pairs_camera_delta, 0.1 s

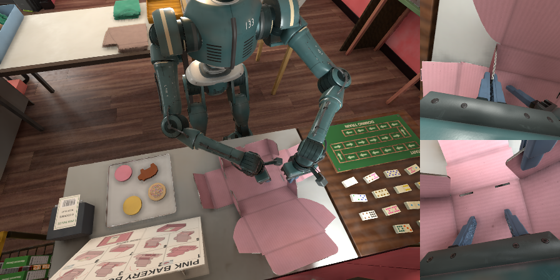R 238 142 850, 48 31 82, 29 83 -48, 60. L 326 157 782, 5 60 80, -96 26 -14, 3. Base. Camera 831, -1 -49 -87

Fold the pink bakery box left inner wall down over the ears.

R: position x=-3 y=+7 z=+7 rotation rx=-0.3 ry=-0.3 rz=+0.9 grip=-1 | L: position x=-10 y=-17 z=+20 rotation rx=-1.9 ry=+1.1 rz=+0.5 grip=-1 | base forward=+0 left=+0 turn_left=+0.0
